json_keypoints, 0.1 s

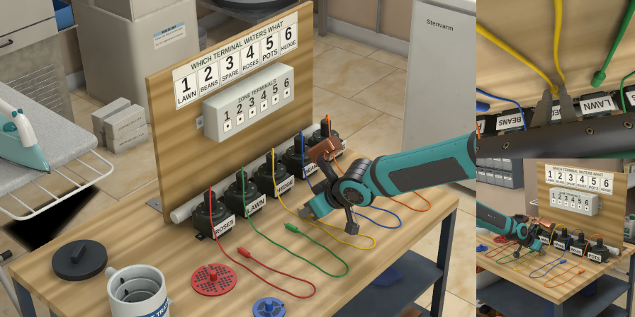R 618 -71 18, 70 -12 -71, 17 99 0, 13. Camera -120 1182 1144, 50 -67 -55, -82 -57 -5
{"arm": {"points": [534.5, -56.6, 103.3, 615.3, -87.4, 18.5, 620.9, -54.7, 18.5]}}

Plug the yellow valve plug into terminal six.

{"arm": {"points": [534.7, -57.3, 102.2, 616.7, -81.6, 17.4, 620.1, -61.9, 17.4]}}
